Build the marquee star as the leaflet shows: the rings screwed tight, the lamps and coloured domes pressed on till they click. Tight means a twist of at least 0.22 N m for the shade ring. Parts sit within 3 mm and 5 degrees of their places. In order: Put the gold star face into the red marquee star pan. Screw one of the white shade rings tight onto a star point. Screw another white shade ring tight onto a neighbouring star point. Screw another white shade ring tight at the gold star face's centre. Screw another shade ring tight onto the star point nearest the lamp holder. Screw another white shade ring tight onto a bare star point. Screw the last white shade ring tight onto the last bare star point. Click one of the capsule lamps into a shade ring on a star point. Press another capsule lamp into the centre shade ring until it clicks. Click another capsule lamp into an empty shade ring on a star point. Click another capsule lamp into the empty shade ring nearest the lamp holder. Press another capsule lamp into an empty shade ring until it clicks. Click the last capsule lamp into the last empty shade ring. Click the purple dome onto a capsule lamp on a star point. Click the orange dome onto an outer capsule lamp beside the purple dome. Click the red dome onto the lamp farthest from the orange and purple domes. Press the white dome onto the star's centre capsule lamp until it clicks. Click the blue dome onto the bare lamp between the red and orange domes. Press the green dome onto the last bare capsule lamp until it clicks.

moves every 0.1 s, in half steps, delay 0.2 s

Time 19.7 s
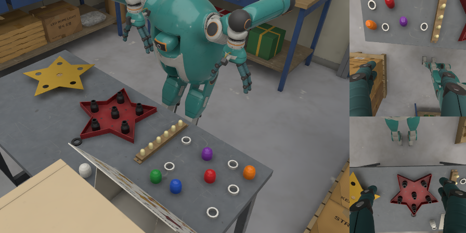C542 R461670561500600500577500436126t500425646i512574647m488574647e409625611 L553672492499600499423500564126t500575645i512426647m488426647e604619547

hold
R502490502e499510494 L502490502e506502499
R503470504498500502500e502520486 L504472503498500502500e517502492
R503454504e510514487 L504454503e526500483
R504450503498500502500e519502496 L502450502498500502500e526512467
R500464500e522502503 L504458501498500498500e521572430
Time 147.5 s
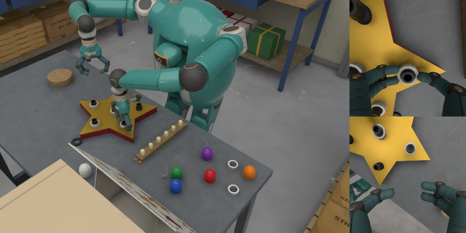C542 R413702551499600500401499490048t500467629i512532631m488532631e390657620 L450729494499600501537501407031t500526629i512477631m488477630e516649464

L500504500500612498500e496500501
L500504500500614500500
L500504500500614500500
L500504498500614500500
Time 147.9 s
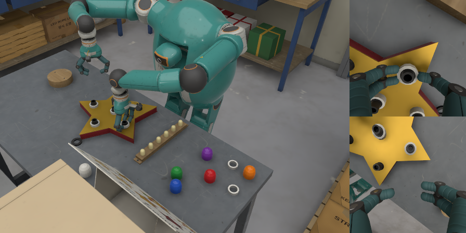C542 R413702551500600500401500490048t500467629i512532631m488532631e390657620 L450729494500600501457500410031t500526629i512477631m488477631e516650464

L500504498500614500500
L500504498500612500500
L500504498500612500500
L500504498500614500500
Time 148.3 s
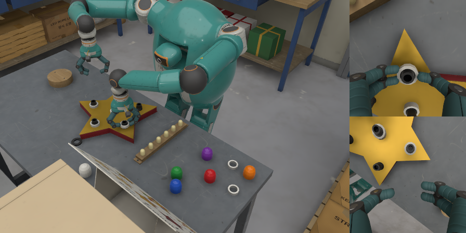C542 R413702551500600500401500490048t500467629i512532631m488532631e390657620 L450729494500600501404500472031t500526629i512477631m488477631e516651464

L500502498500614500500e500498500
L500502498500614500500
L500502498502614500500
L500502498502612500500
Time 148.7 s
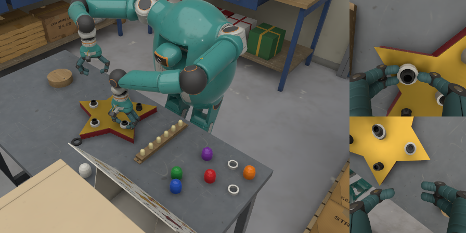C542 R413702551500600500401500490048t500467629i512532631m488532631e390657620 L450729494500600500414500552031t500526629i512477631m488477631e516652464

L500502498502612502500
L498502498502614502500
L498502498500614500500e498498502
L498502500500612500500
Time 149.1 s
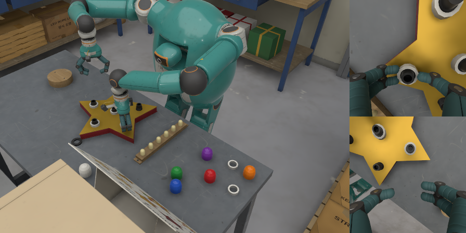C542 R413702551500600500401499490048t500467629i512532631m488532631e390657620 L450729494500600500481500598031t500526629i512477631m488477631e516652463

L498502500502612500500
L498502500502612500500
L498502500502612500500
L498502500502612500500
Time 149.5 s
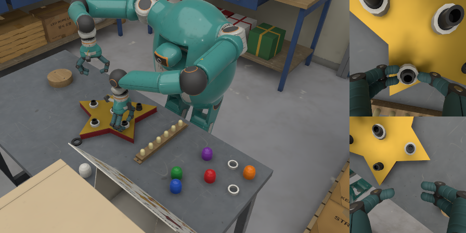C542 R413702551499600500401499490048t500467629i512532631m488532631e390657620 L450729494500600500559500581031t500526629i512477631m488477631e516652464

L500502500502614498500t500493498i500507497m500507497
L500502500500614498500t500497499i500502499m500502499e498498502
L500502500500604500500t500501500i500499500m500499500
L500502500502566500500t500502500i500498500m500498500
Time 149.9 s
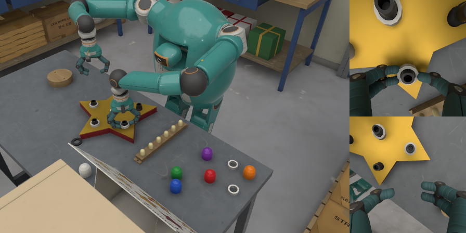C542 R413702551500600500401500490048t500467629i512532631m488532631e390657620 L450729494500600500599500510032t500526629i512477631m488477631e517653463

Lt500503500i500496500m500496500
L500502500500504498500t500504500i500495500m500495500
Lt500506500i500493500m500493500
Lt500503500i500495500m500496500
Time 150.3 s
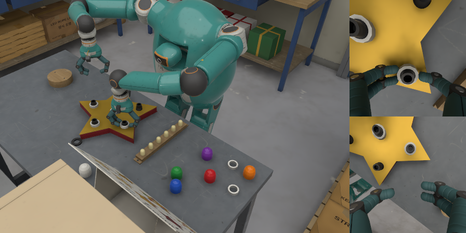C542 R413702550500600500401500490048t500467629i512532631m488532631e390657620 L450729494500600500596500471037t500529629i512475631m488474631e517653463

L500500500500494500500t500501500
L498500500500458500500
L498500500500416500500
L500500500498394500500
